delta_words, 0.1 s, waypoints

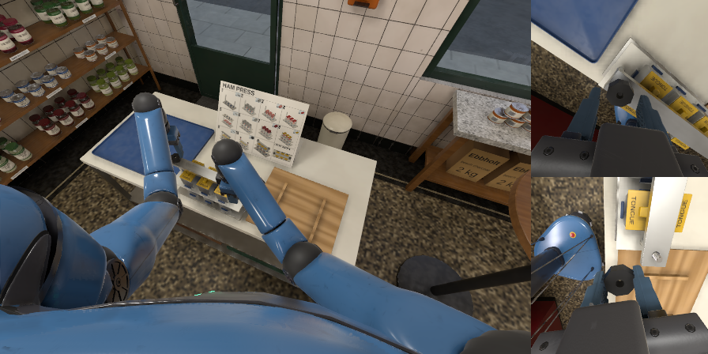R -101 665 363, -2 100 3, 19 -2 98, 36. L -350 666 539, -1 100 0, 100 1 5, 50. Base. Camera 1744, 0 84 55, 100 0 0

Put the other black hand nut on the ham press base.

R left 11 up 2 away 59 tipnear 2 ccw 12 tipright 1 close 11 L right 0 tipaway 0 B500500500
